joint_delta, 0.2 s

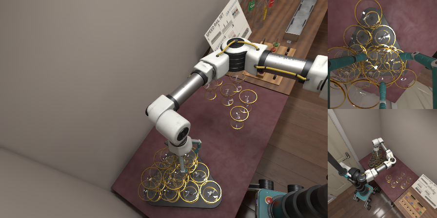R joints 83 30 -81 90 -97 95 79, 528 -45 254, 0 0 -100, -94 33 0, 80, tips 0 -46 199, 41 24 199, -40 24 199. Torso joints 413. Base. Camera 388 194 1069, 29 -47 -83, -95 -23 -20

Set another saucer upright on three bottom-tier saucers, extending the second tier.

R497500499499497497500485t500516498i478487496m522488496 B500500500
